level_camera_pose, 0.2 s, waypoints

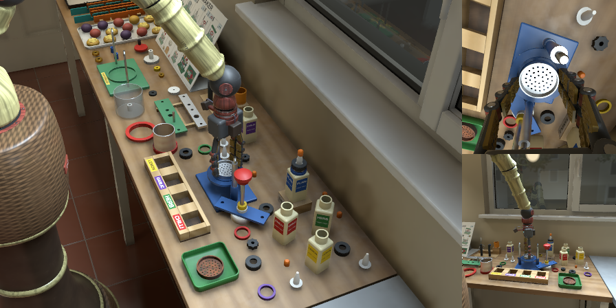R -1 1054 1218, 1 100 -2, 72 0 69, 68. Base. Camera 2001, 1 64 77, 100 -1 0
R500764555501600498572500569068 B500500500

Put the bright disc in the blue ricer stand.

R500762555501600498572500570060 B501500500
